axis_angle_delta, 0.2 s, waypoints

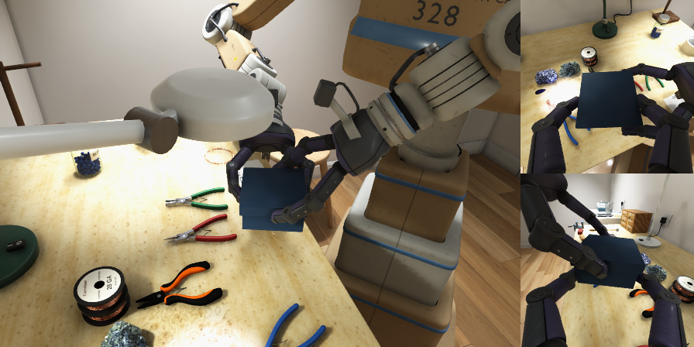R 418 -198 148, 83 49 -27, 51 -86 -1, 74, tips 0 -47 146, 0 44 147. L 442 -174 179, 28 -66 -69, -90 -43 4, 79, tips 0 50 146, 0 -46 146. Camera 802 -35 470, -74 -35 -57, -46 89 4

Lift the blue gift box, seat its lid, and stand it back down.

right position: 0.1 0.0 0.0; rotation: -0.66 0.67 -0.33 0.6; gripper: 6.1; thumb: 0.0 1.2 -0.1; index: 0.0 -1.9 -0.2
left position: -0.2 0.1 -0.2; rotation: -0.75 -0.65 -0.09 0.2; gripper: 6.5; thumb: 0.0 -1.1 0.0; index: 0.0 1.9 -0.2
